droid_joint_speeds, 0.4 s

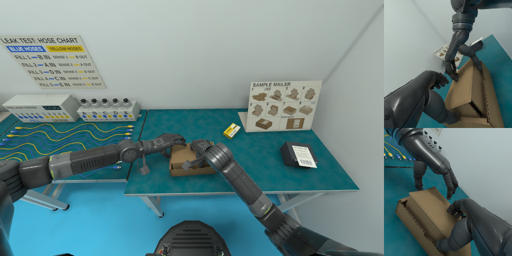R joints 16 12 -39 116 5 -79 23, 415 -22 104, 9 5 -99, 92 37 10, 73, tips 15 3 124, 21 91 125, 3 92 125, -13 89 121, -27 89 109. L joints 57 52 -90 104 79 -5 -18, 444 73 114, 24 -41 -88, -45 76 -48, 77, tips 14 -2 124, 21 -94 125, 4 -94 125, -13 -95 122, -28 -96 107. Torso joints 336. Base. Head 0 47. Camera 76 1 677, 67 0 -74, 0 -100 0

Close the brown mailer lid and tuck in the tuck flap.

[-0.09, 0.04, -0.08, 0.14, -0.01, -0.18, 0.07, 0.37, 0.000, -0.003, 0.000, 0.000, -0.004, 0.000, 0.002, -0.004, 0.002, 0.000, 0.000, 0.000, 0.000, 0.000, 0.000, 0.00, 0.00, 0.00, 0.00, 0.00, 0.00, 0.00, 0.12, 0.000, 0.006, -0.001, 0.000, 0.000, 0.000, 0.000, 0.000, 0.000, 0.000, 0.000, 0.000, 0.000, 0.000, 0.000, 0.000, 0.000, 0.000, 0.000, 0.00, 0.00]
